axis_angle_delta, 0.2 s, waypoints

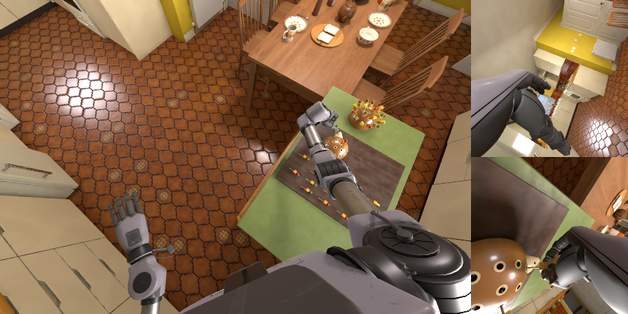R 403 -668 88, -68 -63 -38, 70 -41 -59, 1, tips 14 35 124, 21 58 125, 5 45 62, -12 43 55, -28 40 51. L 331 314 261, 68 42 -61, -73 29 -62, 96, tips 15 12 123, 26 -105 124, 5 -106 125, -16 -106 122, -40 -102 103. Base. Camera 209 -19 840, 29 -11 -95, -35 -94 0

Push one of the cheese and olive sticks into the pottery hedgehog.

right position: -0.4 0.2 -0.3; rotation: -0.23 -0.28 -0.93 0.9; gripper: 0.0; thumb: 0.5 2.1 -0.8; index: -0.2 -2.1 -1.0; ring: 0.0 -0.1 0.1; little: 0.0 -0.1 0.1
left position: 0.0 0.0 0.0; middle: 0.0 0.0 0.0
base: 0.0 0.0 0.0
